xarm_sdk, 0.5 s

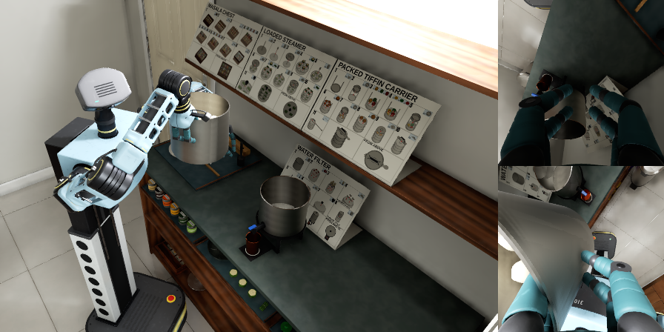R 364 -6 603, 0 27 -96, 1 -96 -27, 0, tips 18 -7 129, 19 7 131, -19 8 131, -19 -5 130. L 385 310 333, 30 0 -95, 0 100 0, 23, tips 18 20 131, 19 -19 131, -19 -20 131, -19 20 131. Base. Camera 834 -946 1317, -21 75 -62, 95 30 5
right.set_servo_cartesian([363.9, -5.8, 603.2, -164.1, -0.4, 0.6])
right.set_gripper_position(0)
right.move_thumb(18.2, -6.7, 129.3)
right.move_index(18.6, 6.7, 130.6)
right.move_middle(-18.6, 7.9, 130.6)
right.move_ring(-18.6, -5.1, 130.4)
left.set_servo_cartesian([385.4, 309.6, 333.5, -179.8, 17.4, 179.8])
left.set_gripper_position(174)
left.move_thumb(18.2, 19.7, 131.0)
left.move_index(18.6, -19.4, 131.1)
left.move_middle(-18.6, -19.9, 131.2)
left.move_ring(-18.6, 19.8, 130.9)
base.move(0.0, 0.0, 0.0)

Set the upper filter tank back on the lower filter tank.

right.set_servo_cartesian([363.7, -5.9, 607.5, -161.8, -0.4, 0.6])
right.move_thumb(17.6, 18.4, 111.4)
right.move_index(19.6, -34.2, 95.6)
right.move_middle(-18.6, -32.9, 96.6)
right.move_ring(-18.6, 32.9, 97.2)
left.set_servo_cartesian([385.2, 309.5, 333.7, -179.8, 17.4, 179.8])
left.set_gripper_position(175)
left.move_thumb(18.2, 19.6, 131.0)
left.move_index(18.6, -19.4, 131.2)
left.move_middle(-18.6, -20.6, 131.3)
left.move_ring(-18.6, 19.5, 130.8)
base.move(2.1, -3.3, 1.9)
